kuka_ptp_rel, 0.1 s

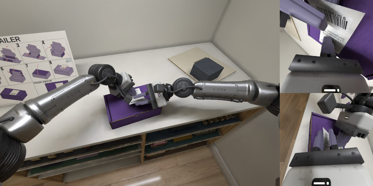R joints 81 63 -91 118 -49 19 -90, 498 -152 116, 32 90 -31, 81 -9 57, 16. L joints 92 3 -96 68 -62 53 -131, 575 -160 84, -6 -62 -78, 8 78 -62, 0. Torso joints 361. Base. Head -25 51. Camera 229 -33 524, 57 -27 -78, -43 -90 0

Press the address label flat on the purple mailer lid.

R: PTP_REL {A1 1.06, A2 0.91, A3 -1.04, A4 1.78, A5 -1.17, A6 -0.75, A7 1.56}
